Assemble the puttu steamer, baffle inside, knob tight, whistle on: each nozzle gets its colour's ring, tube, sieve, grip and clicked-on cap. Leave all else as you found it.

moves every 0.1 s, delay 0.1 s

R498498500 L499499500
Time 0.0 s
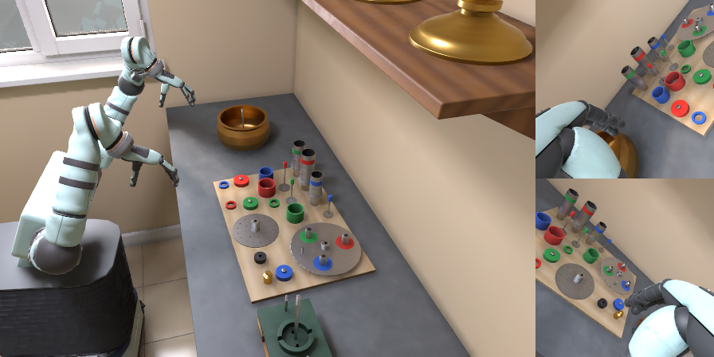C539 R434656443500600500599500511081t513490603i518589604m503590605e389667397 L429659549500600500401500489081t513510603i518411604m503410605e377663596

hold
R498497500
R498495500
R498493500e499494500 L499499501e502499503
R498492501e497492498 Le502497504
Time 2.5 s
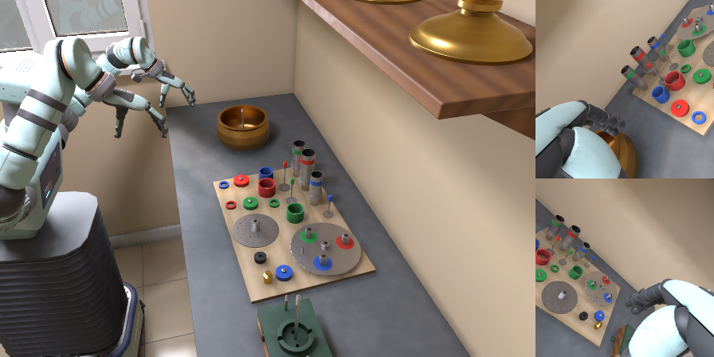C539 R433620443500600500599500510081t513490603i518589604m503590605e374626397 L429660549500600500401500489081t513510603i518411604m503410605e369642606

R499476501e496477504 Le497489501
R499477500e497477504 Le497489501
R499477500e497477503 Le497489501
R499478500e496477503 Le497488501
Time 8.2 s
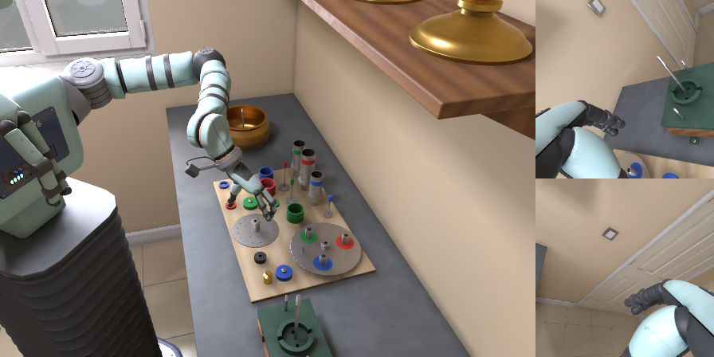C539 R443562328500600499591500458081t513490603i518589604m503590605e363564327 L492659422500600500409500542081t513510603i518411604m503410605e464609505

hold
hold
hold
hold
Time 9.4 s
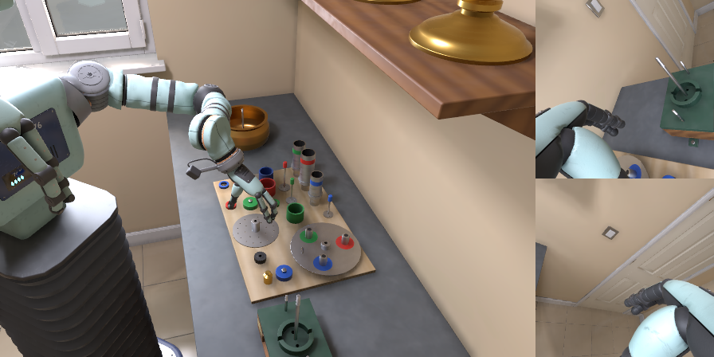C539 R443563327500600500591500458081t513490603i518589604m503590605e364564327 L493659420499600500409500542081t513510603i518411604m503410605e462633503

Le482550472
Le478548466
Le475543460
Le472537456
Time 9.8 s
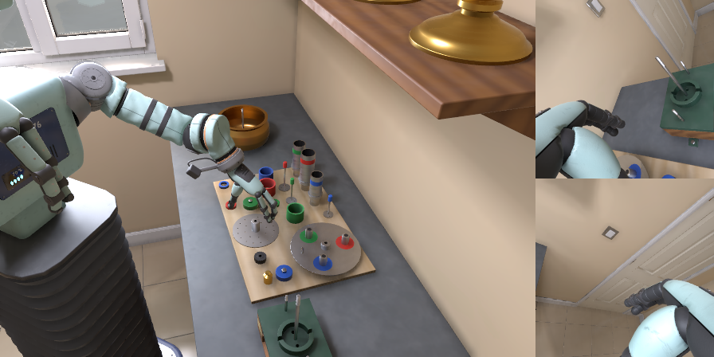C539 R443563327500600500591500458081t513490603i518589604m503590605e364564327 L493659420499600499409500542081t513510603i518411604m503410605e454655491

Le470529453
Le469521453
L498498500e479511468
Le492503487
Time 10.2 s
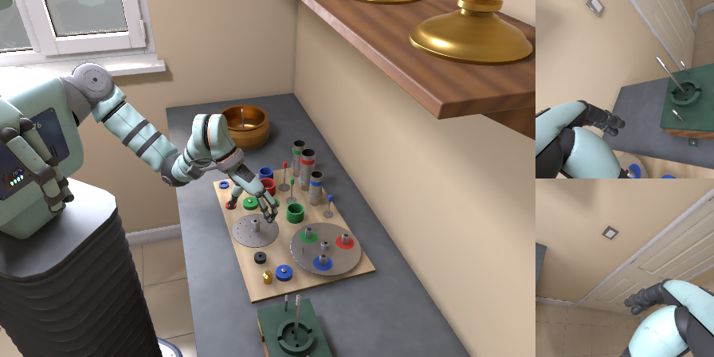C539 R443563326500600500591500458081t513490603i518589604m503590605e364564327 L493660420499600499409499542081t513510603i518411604m503410605e441668472

hold
hold
hold
hold
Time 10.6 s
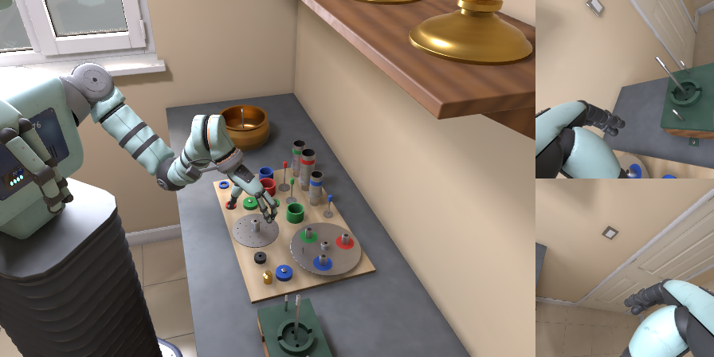C539 R443563326500600500591500458081t513490603i518589604m503590605e364564327 L493660420500600500409500542081t513510603i518411604m503410605e439669468

hold
Li501500500m501500500
Li502500500
Lm502500500
hold
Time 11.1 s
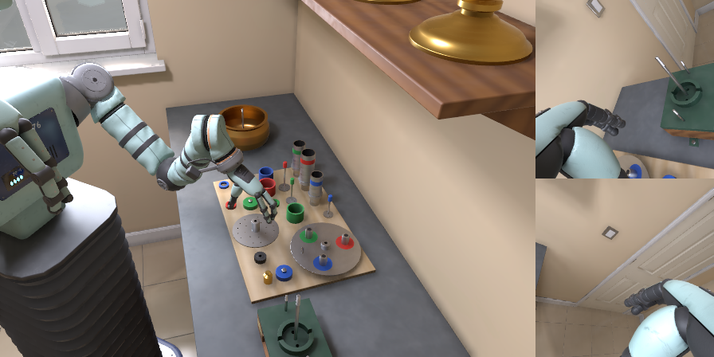C539 R443563326500600500591500458081t513490603i518589604m503590605e364564327 L493659420500600500409500542081t513510603i519411604m505410605e439669468

hold
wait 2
L499495504
L499494508499502501500e505498508
L499503517496504503500e508502528
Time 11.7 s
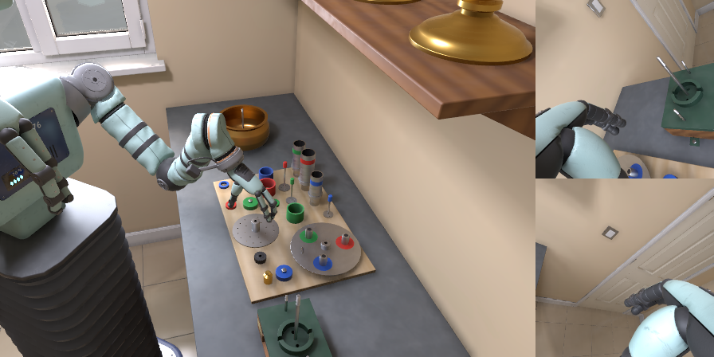C539 R443563326500600500591500458081t513490603i518589604m503590605e364564327 L493659421500600500409500542081t513510603i520411604m506410605e439669468

L500514527494506504500t500498501i500505501m500503500e505507544
L501523535493509505500t500492501i500511501m500508500e496513547
L501528540493510506500t500488501i500514501m500512500e486516541
L500531540492510506500t500488501i500512500m500512500e481517534
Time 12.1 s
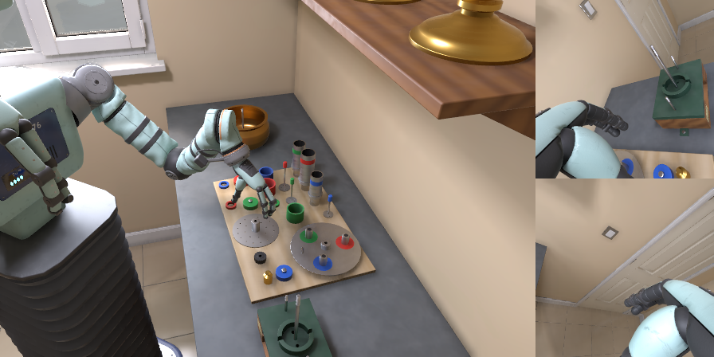C539 R443563326500600500591500458081t513490603i518589604m503590605e364564327 L493666433493599492415498552077t513507604i520419606m506416605e440672484

L500532538492510506500i500511500m500512500e479515529
L500533538493509506500t500495499i500511500m500512500e480512524
L500533537493509506500t500497498i500504500m500511500e482509520
L501534536493510506500t500493499i500505500m500505500e485507518
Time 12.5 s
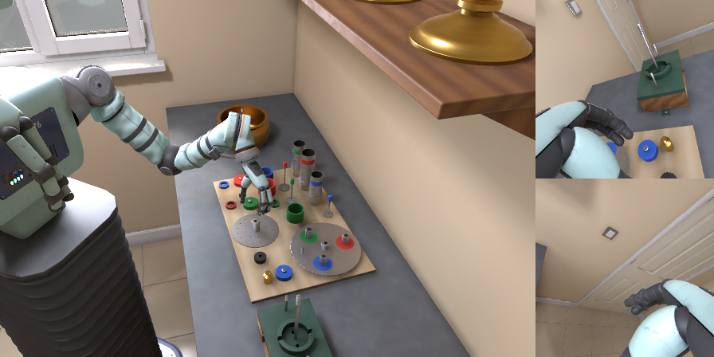C539 R443563327500600500591500458081t513490603i518589604m503590605e364564327 L493681450481597482424497564050t513495605i520433606m505431605e431679498

L501535536493509506500t500490500m500504500e489504515
L500535535493509506500t500491500i500507499m500505499e492503512
L500534533494508505500t500499500i500501500m500502500
L500530528495507504500t500499500
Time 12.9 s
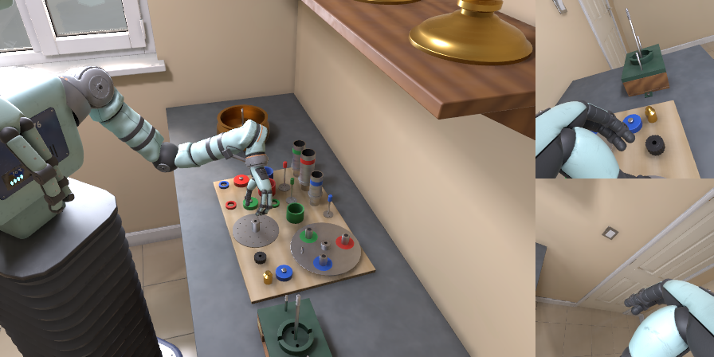C539 R443563327500600500591500458081t513490603i518589604m503590605e364564327 L493697465470592474434499575035t513486605i520439605m505437605e425681505

L500525522496506503500t500499500
L499519514498504502500m500499500
L499512507499502501500
L499505503
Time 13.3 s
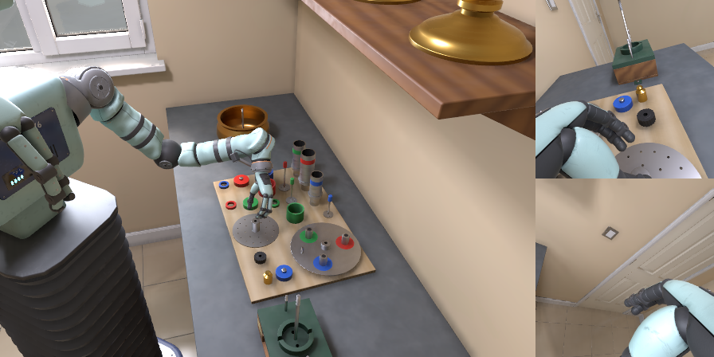C539 R444563327500600500591500458081t513490603i518589604m503590605e364564327 L493708473463589472440501580036t513486605i520437606m505437605e425680508

hold
hold
hold
L499499500
L499500500
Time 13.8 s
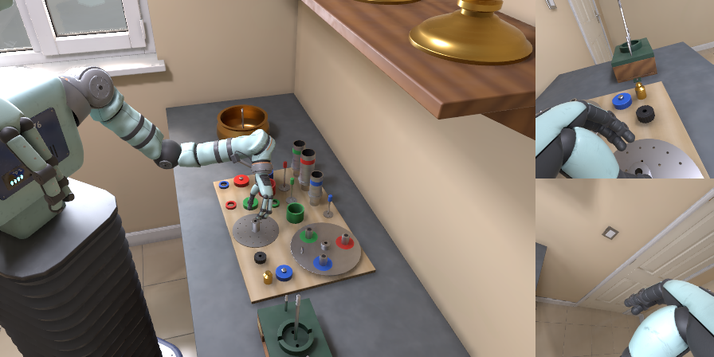C539 R443563327500600500591500458081t513490603i518589604m503590605e364564327 L493709474463589472440500580036t513485605i520437606m506436605e425680508

L500504500
L500509500
L500516500
L500522500t500497500i500504500m500503500e500502490
